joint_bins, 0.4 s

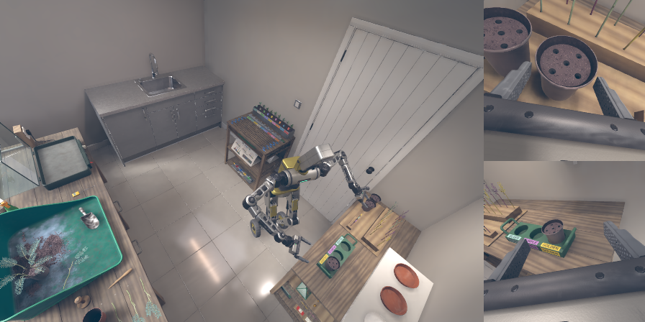R joints 100 66 -112 97 -5 20 -88, 568 -209 187, 61 75 -26, 77 -63 0, 110. L joints 91 117 -120 112 2 -30 -88, 330 630 38, 70 51 -50, 59 -81 0, 93. Torso joints 385. Base. Camera 805 -892 1475, -62 30 -73, 33 94 11

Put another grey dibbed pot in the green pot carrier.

128 128 128 128 128 128 128 255 140 107 111 102 119 134 144 215 128 128 128 128
